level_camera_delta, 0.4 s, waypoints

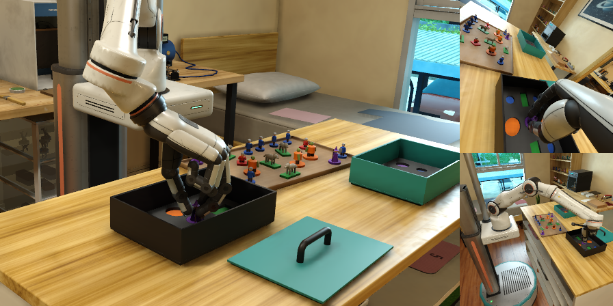R -40 418 976, 4 100 1, 99 -4 17, 4, tips 21 53 176, 34 78 178, 9 77 178, -14 61 80, -31 59 73. Base. Camera 1314, 2 31 95, 100 -6 0

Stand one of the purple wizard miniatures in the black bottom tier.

R501499502500500500496t501505499i499496498m500499500r500499502l501499501 B500500500
